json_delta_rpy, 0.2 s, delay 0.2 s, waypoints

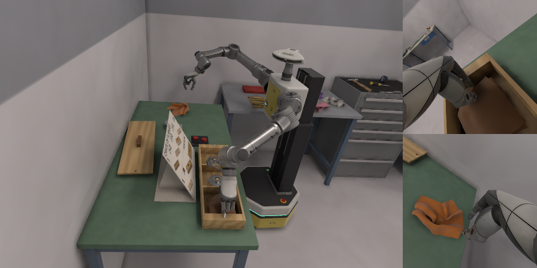R 674 -320 164, 0 -1 -100, 99 -17 0, 15, tips 15 29 134, 16 73 135, 7 47 80, -11 43 71. L 588 816 48, 0 0 -100, -7 -100 0, 6, tips 16 -34 133, 16 -68 136, 7 -47 80, -11 -44 71. Base. Camera 814 1566 866, -12 -85 -51, -99 10 7

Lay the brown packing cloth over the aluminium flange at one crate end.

{"right": {"position": {"x": 0.2, "y": -0.2, "z": -0.2}, "rotation": {"roll": 0.1, "pitch": 0.0, "yaw": 0.0}, "grip": 0.14, "thumb": {"thumb_x": -0.1, "thumb_y": 0.3, "thumb_z": -0.3}, "index": {"index_x": -0.1, "index_y": 0.1, "index_z": 0.0}, "middle": {"middle_x": -0.1, "middle_y": 0.2, "middle_z": -0.8}, "ring": {"ring_x": 0.0, "ring_y": 0.3, "ring_z": -0.1}}, "left": {"position": {"x": 0.8, "y": -2.7, "z": 2.1}, "rotation": {"roll": -0.3, "pitch": -0.3, "yaw": 0.4}, "grip": 0.22, "thumb": {"thumb_x": -3.1, "thumb_y": 16.2, "thumb_z": 2.4}, "index": {"index_x": -0.5, "index_y": -1.2, "index_z": 0.1}, "middle": {"middle_x": -0.1, "middle_y": 0.0, "middle_z": -0.4}, "ring": {"ring_x": 0.0, "ring_y": -0.1, "ring_z": -0.9}}, "base": {"forward": 0.0, "left": -0.1, "turn_left": 0.0}}
